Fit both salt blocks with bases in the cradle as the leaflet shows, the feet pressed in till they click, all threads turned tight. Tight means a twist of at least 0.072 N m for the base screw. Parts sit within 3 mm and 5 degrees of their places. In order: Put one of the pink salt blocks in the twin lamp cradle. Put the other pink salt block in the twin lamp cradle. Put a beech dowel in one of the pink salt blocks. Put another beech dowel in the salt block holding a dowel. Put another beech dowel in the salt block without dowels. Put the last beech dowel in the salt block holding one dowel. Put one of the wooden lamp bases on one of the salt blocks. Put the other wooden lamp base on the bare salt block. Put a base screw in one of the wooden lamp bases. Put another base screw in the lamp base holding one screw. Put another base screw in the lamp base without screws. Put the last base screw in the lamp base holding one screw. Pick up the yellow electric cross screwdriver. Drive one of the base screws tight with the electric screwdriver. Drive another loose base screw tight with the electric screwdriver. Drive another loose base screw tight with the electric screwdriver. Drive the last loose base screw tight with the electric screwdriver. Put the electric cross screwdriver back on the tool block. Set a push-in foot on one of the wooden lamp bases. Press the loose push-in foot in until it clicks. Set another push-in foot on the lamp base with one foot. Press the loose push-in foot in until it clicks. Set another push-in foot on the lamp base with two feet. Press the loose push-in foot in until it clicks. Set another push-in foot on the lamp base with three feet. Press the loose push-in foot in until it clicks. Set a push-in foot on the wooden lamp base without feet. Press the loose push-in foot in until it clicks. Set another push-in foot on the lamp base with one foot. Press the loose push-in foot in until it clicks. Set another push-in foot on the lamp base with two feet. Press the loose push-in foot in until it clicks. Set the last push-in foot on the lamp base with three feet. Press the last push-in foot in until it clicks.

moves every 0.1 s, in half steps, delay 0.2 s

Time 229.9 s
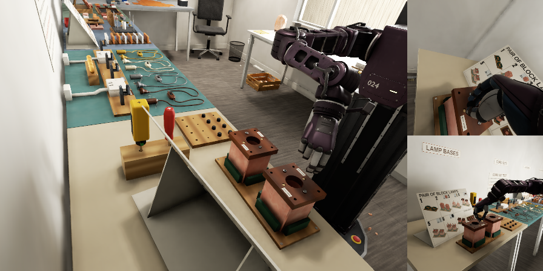C534 R572588348501600500458501409009t512528604i520549605m505550605r491535547l482535543e567543439

R508514485
R503506497
hold
hold
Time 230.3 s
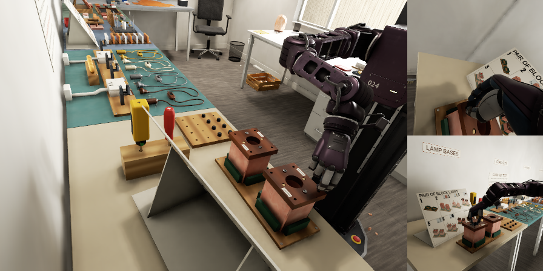C534 R575592341500600500458500409009t512528604i520549605m505550605r491535547l482535543e572546430

Re502446493
Re502448493
hold
R502500501t502509497r500501500l500501500
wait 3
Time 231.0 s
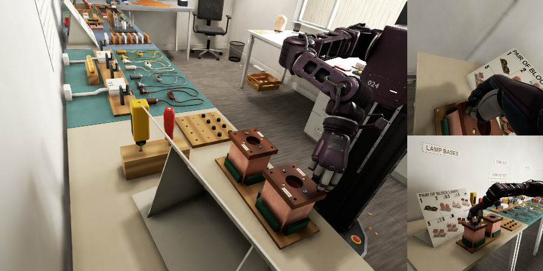C534 R575592342500600500458500409009t512528604i520549605m505550605r491535547l482535543e572546430

R500504500
R500510500
R500512500
R502510499
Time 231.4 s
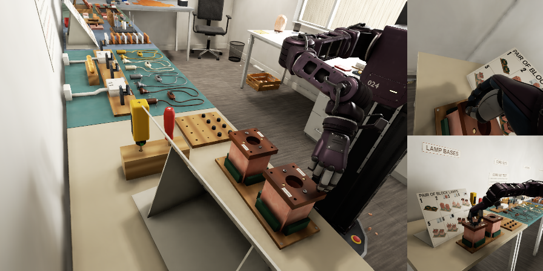C534 R574592342500600500458500409009t513528604i520549605m505549605r492536547l482536543e572546430

hold
hold
hold
R502500501t500507498i499495498m500497499
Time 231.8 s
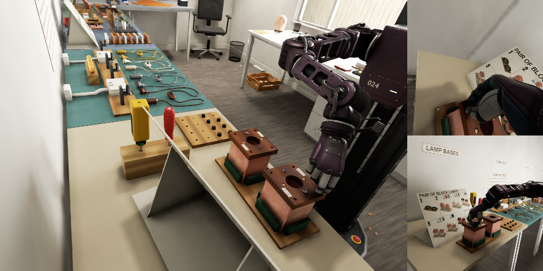C534 R574594342500600500458500409009t513527604i520549605m505549605r492536547l482536543e572548430

Rt500502500i500498500m500499500
Rt500499500i500501500m500501500
Rt500497500i500503500m500503500
Rt500495500i500505500m500505500
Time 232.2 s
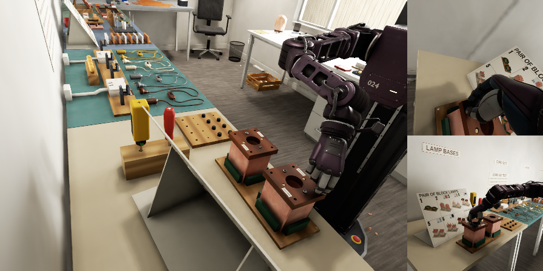C534 R574594342500600500458500409010t513527604i520549606m505550605r492536547l482536543e572548430

Rt500492500i500511500m500509500r500500501l500498502
Rt500495500i500508500r500498505l500499502
Rr500499504l500499503
hold
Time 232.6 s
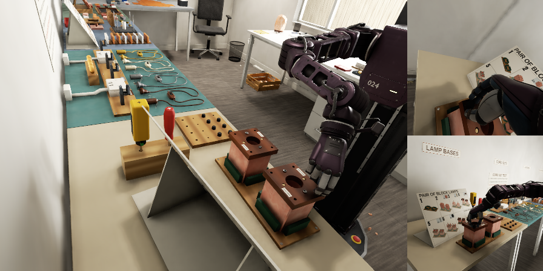C534 R574594342500600500458500409021t513522605i520555606m505555605r492536547l482535543e572548430

Rr500498503l501498503
R504498499r500498503l501498503
R501486498l501499503
R500474494r500500501
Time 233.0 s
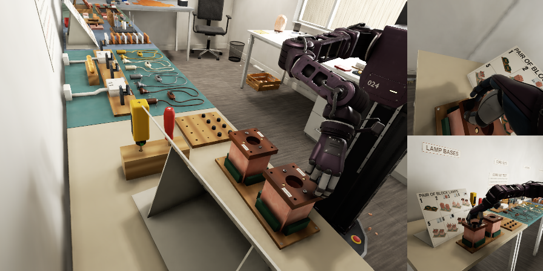C534 R574594342500600500458500409028t513519604i520560606m505560605r492533553l482533547e572548430

R495476483r500501501
R490488474
R491506476r500501501
R496518485
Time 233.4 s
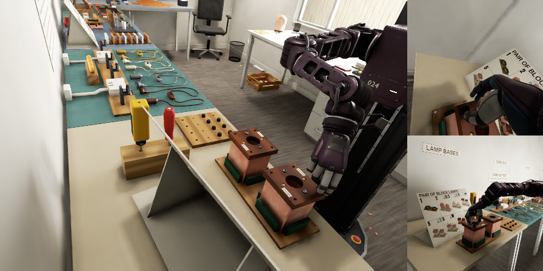C534 R573591340500600500458500409028t513519605i520560606m505560605r492533555l482532550e573546429

R498524494
R502528499
R502528499
hold
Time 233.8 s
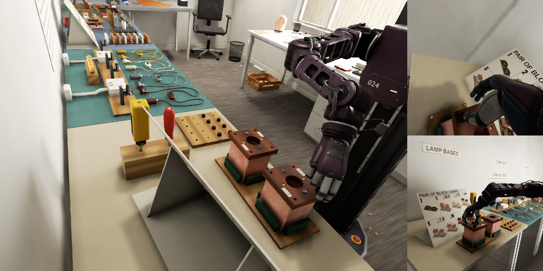C534 R572592337500600500458500409029t512518604i520560606m505560605r492534555l482532550e575547426

hold
R497504497
R498486499
R494474510t501500501
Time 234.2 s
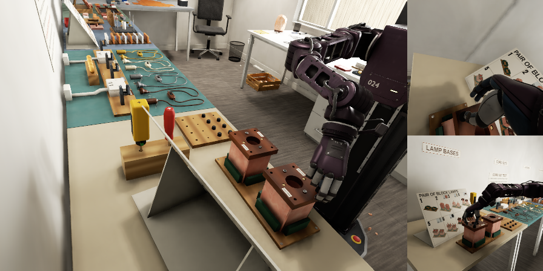C534 R572592337501600500458500409028t512519604i520560606m505560605r492534555l482532550e576547425

R490470530
R481474557e464482556
R471478581e455484575
R463484598e452488595
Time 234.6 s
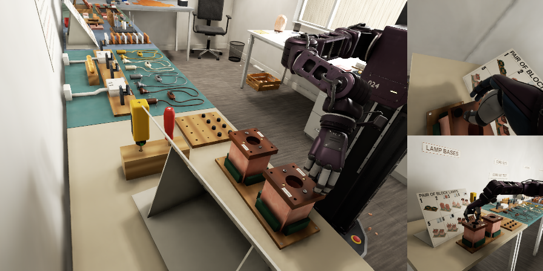C534 R570588340500600500458500409028t513519605i520560606m505560605r492534555l482532550e573545428

R460490607e456492602
R458490610
R459494611502498499500
R459496611
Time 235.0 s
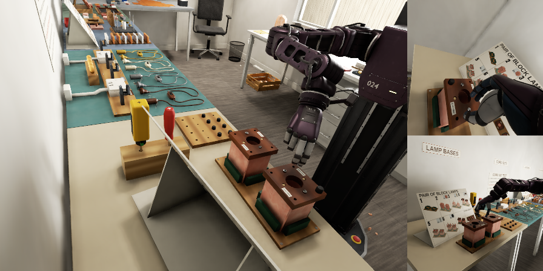C534 R563586360500600499458499409028t513519605i520560606m505560605r492534555l482532550e565543446

R458502610
R457504612
R457506612e505496613
R457508612
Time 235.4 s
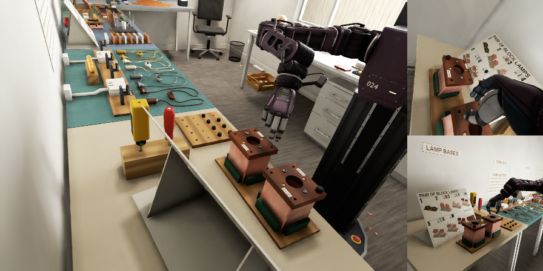C534 R554585382500600499459499409028t513519605i520560606m505560605r492534555l482532550e560543468

R458510610
R458516608
R460518607
R460522607
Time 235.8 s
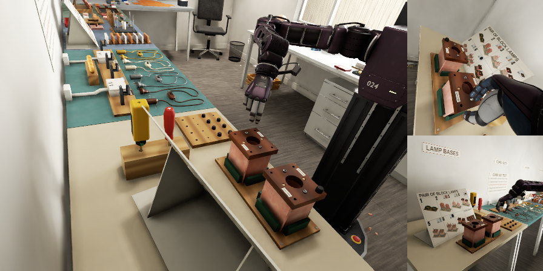C534 R546587405500600500459500409028t513519605i520560606m505560605r492534555l482532550e563543490

R459524605
R459532605
R460538603e539500564
R461548598e533496551
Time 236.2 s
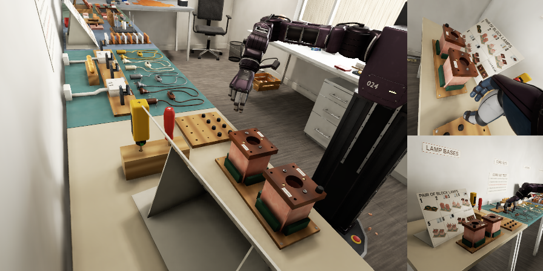C534 R537592426500600500459500409028t513519605i520560606m505560605r492534555l482532550e570545508

R464556593
R468570584
R473582572
R481586549
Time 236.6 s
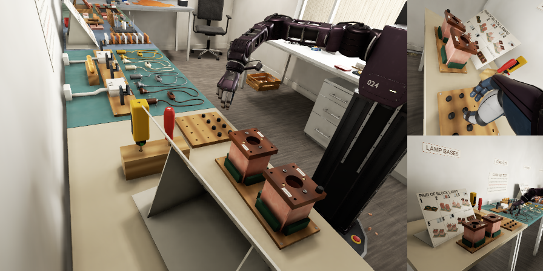C534 R530602446500600500459500409028t513519605i520560606m505560605r492534555l482532550e577545518

R489582528
R496564509
R501546502
R502524499
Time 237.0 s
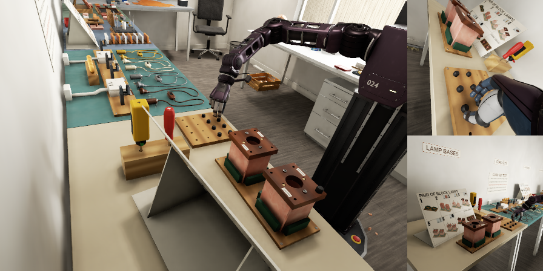C534 R526619455501600500459500409028t513519605i520560606m505560605r492534555l482532550e578548519

hold
R503502497
hold
R503502497500498500500
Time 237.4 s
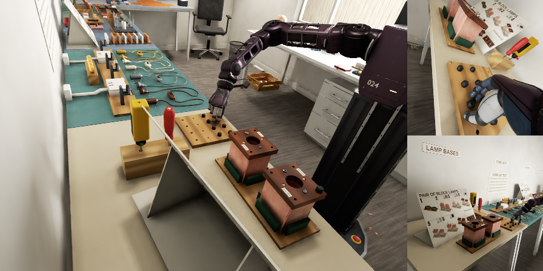C534 R526623455500600500459500409028t513519605i520560606m505560605r492534555l482532550e577551518

Rt499499499
hold
hold
R501502498t500504500i500494500m500495500
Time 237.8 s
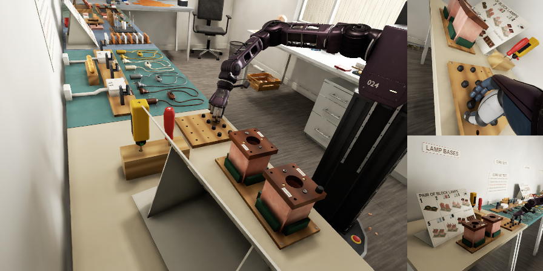C534 R526623455500600500460500409028t512519604i520560606m505560605r492534555l482532550e577551518

R501502496
Ri500494500m500495500
Rt500504500i500493499m500495500
Ri500493499m500495500
Rt500503500i500493499m500495500
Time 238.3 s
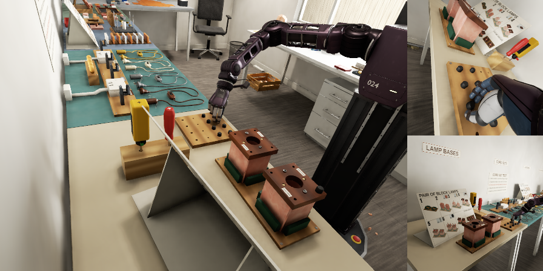C534 R526623455500600499459499409021t512522604i520556606m505555605r492534555l482532550e577551518

Rt500503500i500495500m500495500
Rt500503500i500496500m500495500
Rt500501500i499500500m500499500
Rt501506498i499498499m500498498r500500499
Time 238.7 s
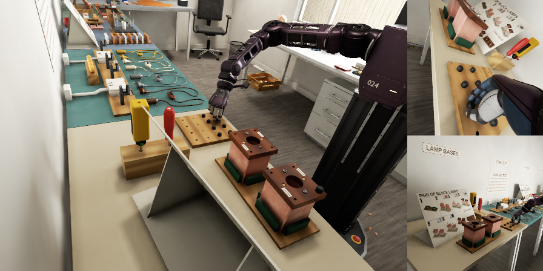C534 R526623455500600500459500409012t512525604i520549605m505550605r492534555l482532550e577551518

Rt501510497i499497498m500497498r500500497l500500498
R504500499t501509497
R504486499t501508498i499495498m500496498l501500498
R503466497i499495499m500495498r500500498l501501498
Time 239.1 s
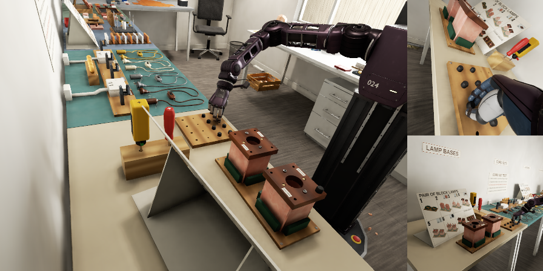C534 R526623455500600500460500409010t513526604i520549605m505549605r492534554l482532549e577551518

R502442493
R506426484
R511414464t500508498m500496499r500500498l500500498
R517410443
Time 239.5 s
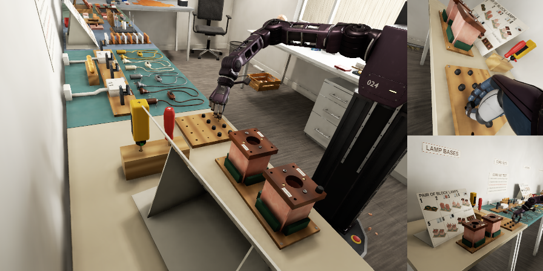C534 R526618455500600500460500409010t513526604i520548605m505548605r492534552l483533546e578549519

R524416423
R528426407r500501498l500501498
R529440398e465490450
R531450396e463486442
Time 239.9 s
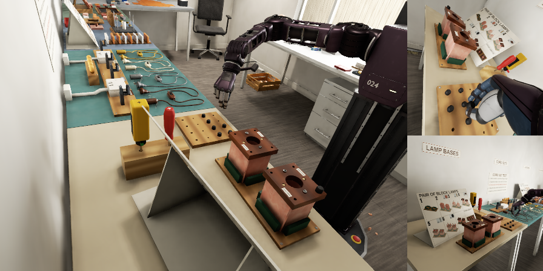C534 R529601445500600500460500409010t512526604i520548605m506548605r492534550l482533545e577546518

R532458391
R535464388r499501499l500501500
R535470388
R534474386
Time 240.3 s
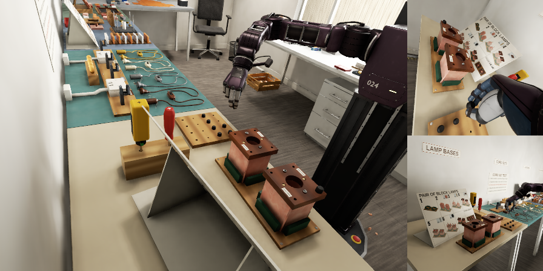C534 R534590424500600500460500409010t512526604i520548605m506548605r492535548l482534543e569544506

R534478386
R534482386
R534486386e486488398
R536490384
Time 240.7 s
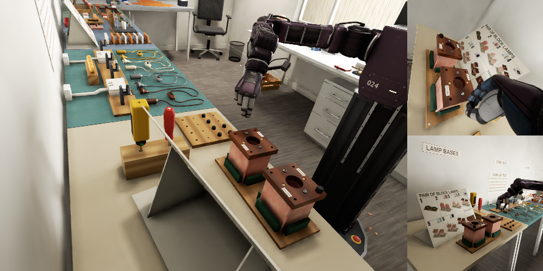C534 R540585401500600500460500409010t512526604i520548605m506548605r491536547l482535543e562543488

R536492384
R536494384
R534498384
R534502386
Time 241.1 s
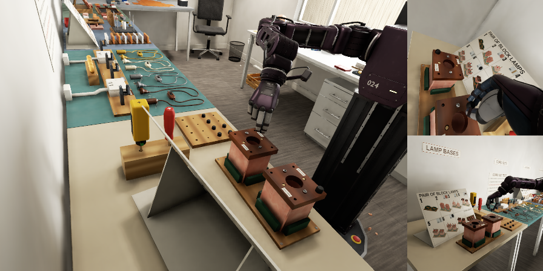C534 R546583378501600500460501408010t512526604i520548605m506548605r491536547l482535543e561541467

R534506386e534498393
R535512388
R534518393
R531526404
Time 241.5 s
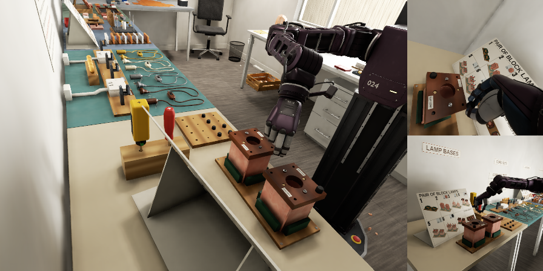C534 R553583355501600501460501408010t512526604i520548605m506548605r491536547l482535543e565541444

R522532429
R512534461
R504524484
hold
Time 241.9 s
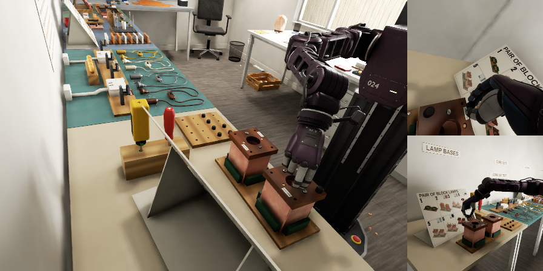C534 R558588336501600501460501408010t512526604i520548605m506548605r491536547l482535543e576544424

hold
hold
R500506500
R500514500t501508498i500497499m499495498r500501499
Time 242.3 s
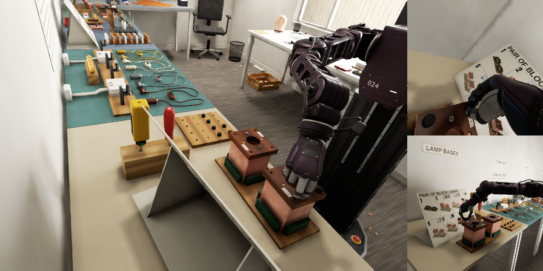C534 R558591334500600500460500408010t512526604i520548605m506548605r491536547l482535543e578546422

R502516499
R502512501
R502508501
hold
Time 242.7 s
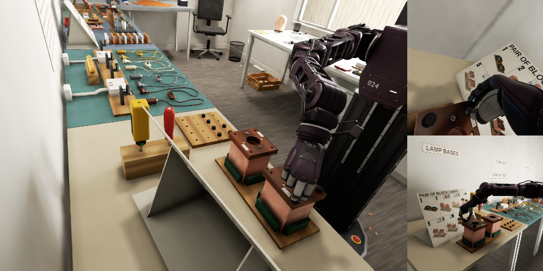C534 R558594334500600500460500409009t513526604i520548605m505548605r491536547l482535543e578547422

hold
hold
Rt500504499i500498499m500498499
Rt500501500i500499500m500499500
Rt500498500i500502500m500502500
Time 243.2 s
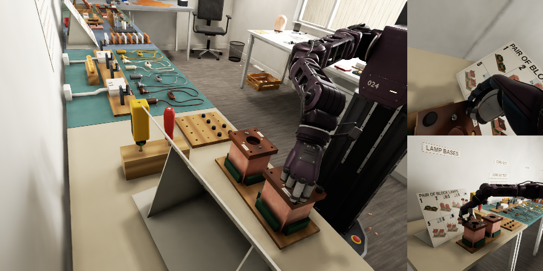C534 R558595334500600500460500409009t513526604i520548605m505548605r491536547l482535543e578548422

Rt500496500i500504500m500504500
Rt500491500i501511500m500512500r500500501l500500501
Rt500493500i500510500r500500503l500500503
Rt500498500m500506500r500499503l500499503
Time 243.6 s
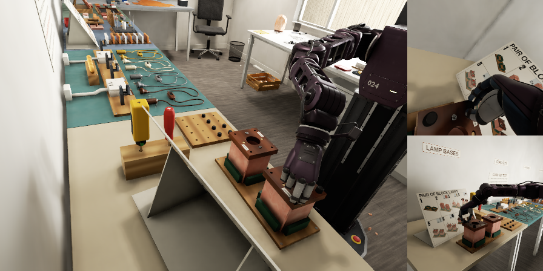C534 R558595334500600500460500408016t512523604i521551605m505551606r491536547l482535543e578548422

Ri499502500r500498505l501498505
R502490499r500498504l501498503
R501478498r500500503l500499502
R497474488r500500502l500500502
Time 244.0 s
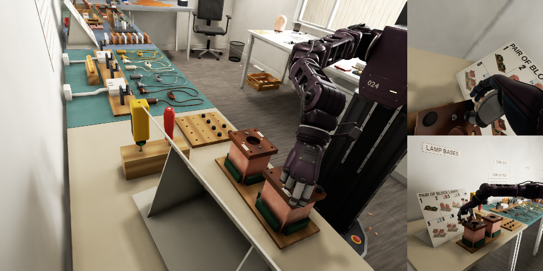C534 R558594334500600500460500409028t512519604i520560605m505560606r491535552l482533548e578548422

R493480477
R492496473
R495514481r500499501
R497524490
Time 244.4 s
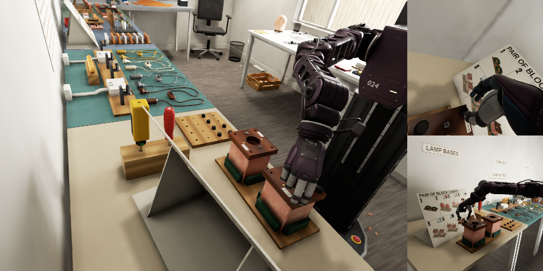C534 R557591331501600500460500408028t512519604i520560605m505560606r491534555l482533550e580546419

R499526498
R500528500
R499526498
hold
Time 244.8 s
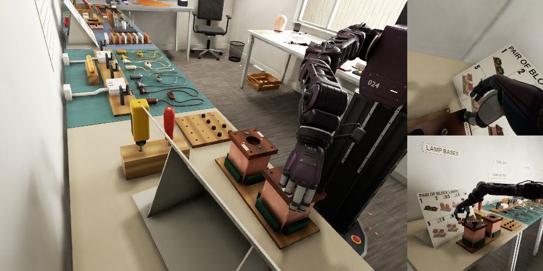C534 R556592330500600500460500408028t512519604i520560605m505560606r491533555l482533550e585547415

hold
R497504497t501499501
R498484499
R496470509t501499501
